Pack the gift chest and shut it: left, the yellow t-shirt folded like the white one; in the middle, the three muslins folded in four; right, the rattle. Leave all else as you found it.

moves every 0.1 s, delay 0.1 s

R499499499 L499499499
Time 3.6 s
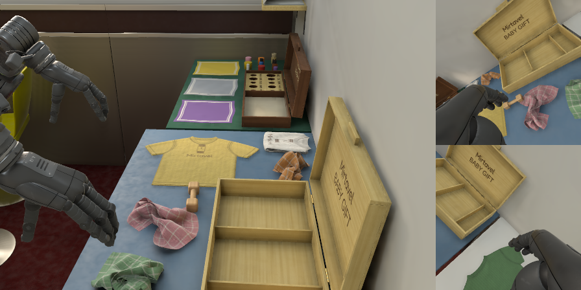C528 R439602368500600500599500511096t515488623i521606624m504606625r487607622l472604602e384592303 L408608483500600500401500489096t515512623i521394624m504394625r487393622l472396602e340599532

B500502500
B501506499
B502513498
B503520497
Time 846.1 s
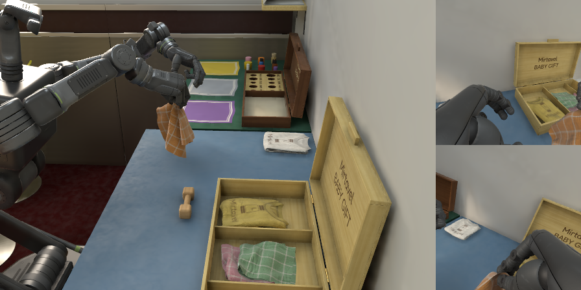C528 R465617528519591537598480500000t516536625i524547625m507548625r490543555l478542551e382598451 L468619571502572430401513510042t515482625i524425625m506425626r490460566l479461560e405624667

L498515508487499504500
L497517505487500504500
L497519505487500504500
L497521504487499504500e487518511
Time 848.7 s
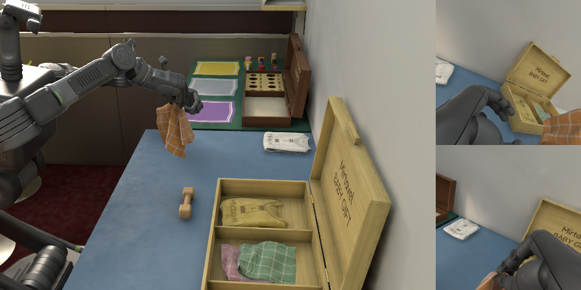C528 R465617528519591537598480498000t516536625i524547625m507548625r490543555l478542551e382597451 L466643576498526404400501503034t515478625i524428626m506429626r490460566l479461560e390647679

R501499506500509500500 L496503496499495500500t501488497i500507498m500506498r500500498l500500498
R502500507500510500500 L497501496499494500500t500498500i500502500m500502500r499500500l500499500e500507498
R503499507500511500500 L496502495499494500500t500495499i500504499m500503499r500500499l500500499e500510497
R503498507500511500500 L496502495498493499500t499505502i500498501m500497501r500500501l500500501e499515495
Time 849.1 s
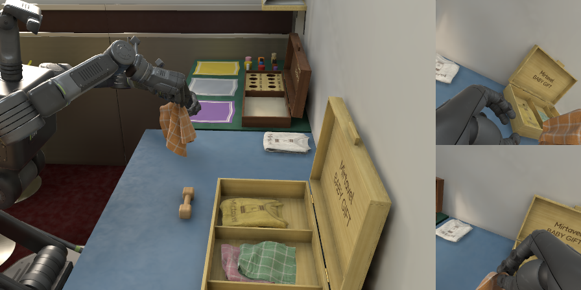C528 R466617531523591534597480487000t516536625i524547625m507548625r490543555l478542551e384594455 L465644575505525403400500495020t516469623i524434625m506435625r490460565l479461559e390650679

R502498507500511500500 L496503495498493499500t500504501
R502499507500511500500 L496502495498493499500
R502499507500511500500 L497502495498493500500t500502500
R502499507500511500500 L497502495498493500500
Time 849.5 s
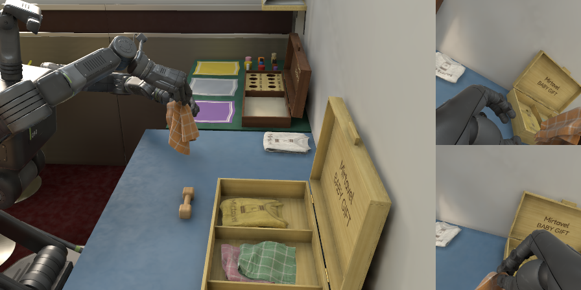C528 R468617534529591530593480469000t516536625i524547625m507548625r490543555l478542551e387589462 L464646573516522404401501484027t515474624i524432626m506432625r490460566l479461560e389659676

R502499507500511500500 L497502495499493499500
R502499507499511500500 L497502495499493499500
R502499507499511500500 L496502495498493500500
R502499507500511500500 L497503495498493500500
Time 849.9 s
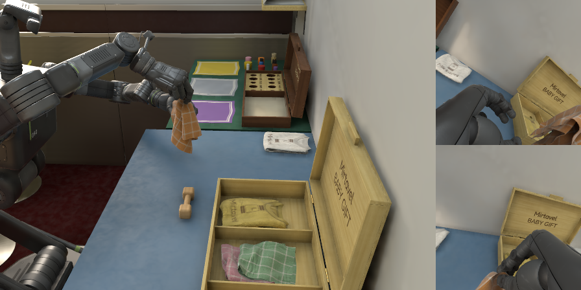C528 R470617537533591524587480455000t516536625i524547625m507548625r490543555l478542551e390586470 L464647571526520406404501474028t515475624i524432626m506432625r490460566l479461560e389667671

R502498507500511499500 L497503495499493499500
R502498507500511499500 L497502495499493499500
R503499507500511500500 L496502495498493500500e501513488
R503499506500511500500 L496502494498494500500
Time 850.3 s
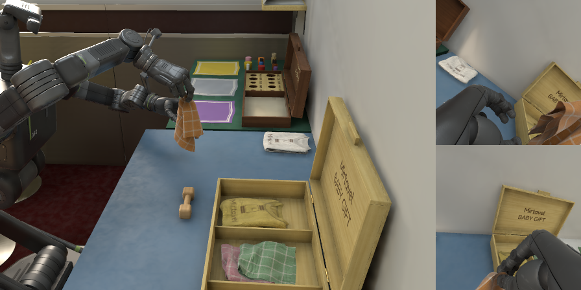C528 R471617540537591519579480441000t516536625i524547625m507548625r490543555l478542551e393584479 L463648569536517408407501464028t515475624i524432626m506432625r490460566l479461560e389673666

R502499506500509500500 L497502495499494500500
R501499505500508500500 L497501496499495499500
R500499503500506500500 L497501496499496499500
R500499502500504500500
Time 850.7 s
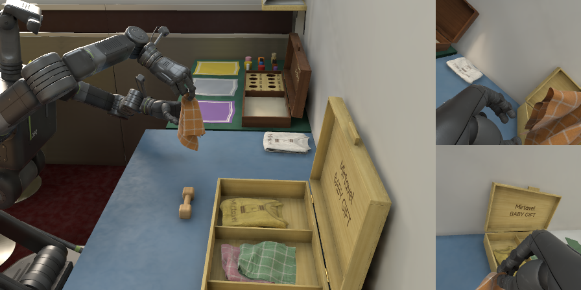C528 R473617542539591513570480432000t516536625i524547625m507548625r490543555l478542551e395583486 L463649568543516411410501456028t515475624i524432626m506432625r490460566l479461560e389678662

hold
hold
hold
hold
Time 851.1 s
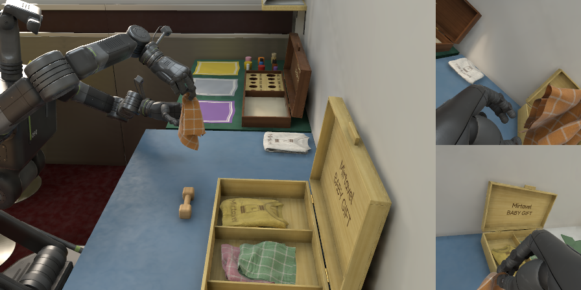C528 R473617543539591513569480430000t516536625i524547625m507548625r490543555l478542551e395583487 L463650568544515412411500455028t515475624i524432626m506432625r490460566l479461560e389678661

hold
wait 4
R499499498
R499499497
hold
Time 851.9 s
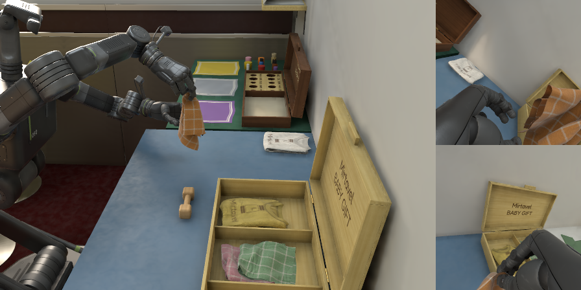C528 R473617542539591513569480430000t516536625i524547625m507548625r490543555l478542551e395583486 L463650568544515412411500455028t515475624i524432626m506432625r490460566l479461560e389678661

hold
hold
hold
hold
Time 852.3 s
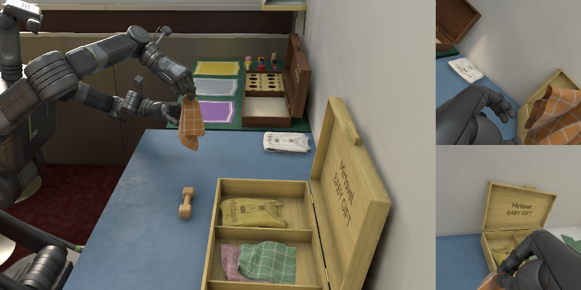C528 R473617542539591513569480430000t516536625i524547625m507548625r490543555l478542551e395583486 L463650568544515412411500455028t515475624i524432626m506432625r490460566l479461560e389678661

hold
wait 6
L499499498499499500500
L498500497498499499500
L498501496496500498500
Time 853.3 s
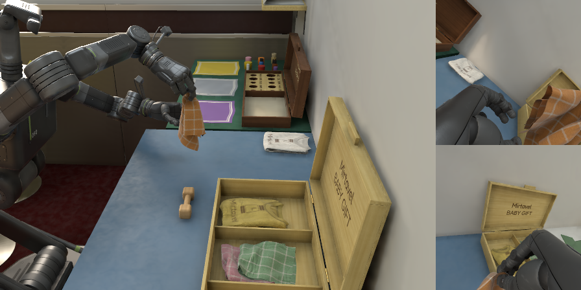C528 R473617542539591513569480430000t516536625i524547625m507548625r490543555l478542551e395583486 L463650567545514412411500455028t515475624i524432626m506432625r490460566l479461560e388680660

L497501495494501497500
L498501493493500497500
L498501492492500496500
L498501491491500496500
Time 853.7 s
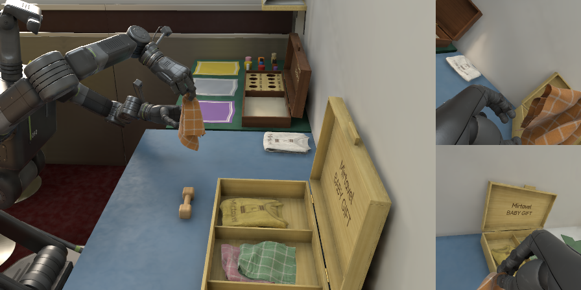C528 R473617542539591513569480430000t516536625i524547625m507548625r490543555l478542551e395583486 L462650565545505411411500455028t515475624i524432626m506432625r490460566l479461560e385686656

L498501491491500496500
L499500491491500495500
L500501490490500495500
L502501490490500495500e488518476
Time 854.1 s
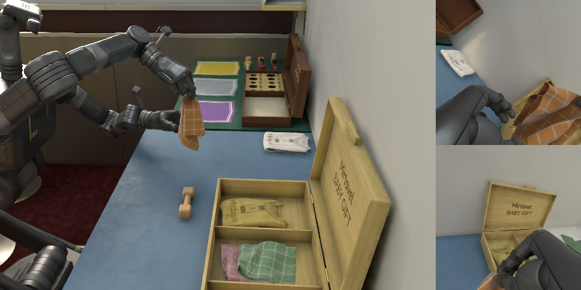C528 R473617542539591513569480430000t516536625i524547625m507548625r490543555l478542551e395583486 L462650562545492411411500455028t515475624i524432626m506432625r490460566l479461560e381692650

L503499489491500496500e491516475
L503498490494500497500e495511478
L503498490497499498500e500506484
L502497490e503502488
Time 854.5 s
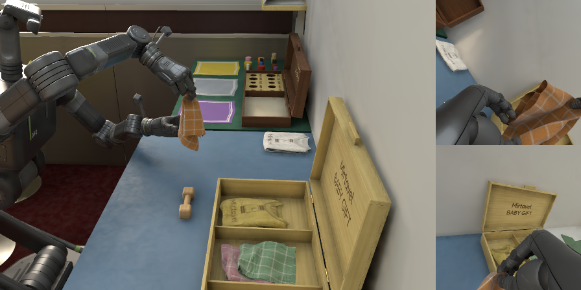C528 R473617542539591513569480430000t516536625i524547625m507548625r490543555l478542551e395583486 L464650558544479413410500455028t515475624i524432626m506432625r490460566l479461560e377699641

L501497490
L500497491
L501498492
L501498494
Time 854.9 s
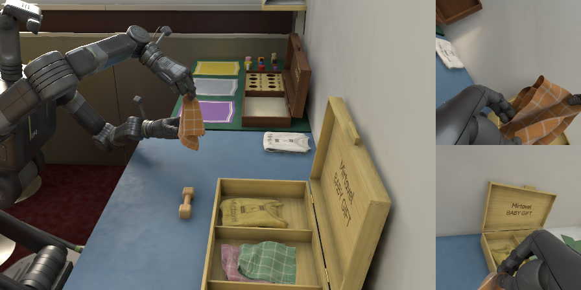C528 R473617542539591513569480430000t516536625i524547625m507548625r490543555l478542551e395583486 L465650554544477413411500455028t515475624i524432626m506432625r490460566l479461560e378699636

L500498496
hold
hold
hold
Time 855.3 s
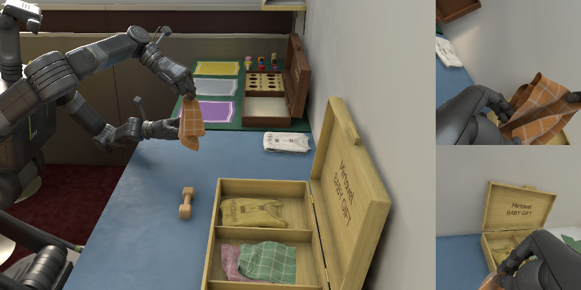C528 R473617542539591513569480430000t516536625i524547625m507548625r490543555l478542551e395583486 L465649552544478413411500455028t515475624i524432626m506432625r490460566l479461560e379699634

L500499500t500495500i500506500m500505500
L502499501
L502499502499501500500t500495500i500506500m500506500
L502499502t500496500i500506500m500506500
L502499501t500496500i500506500m500506500
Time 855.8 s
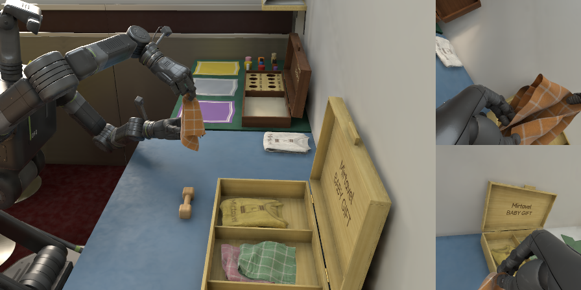C528 R473617542539591513569480430000t516536625i524547625m507548625r490543555l478542551e395583486 L466649553543477413410500455016t515469624i524439626m506438626r490460566l479461560e379699634

L502498501t500496500i500507500m500506500
L502498501t500496500i500507500m500506500
L502499502t500495500i500507499m500506500
L502499501t500495500i500508498m500506499
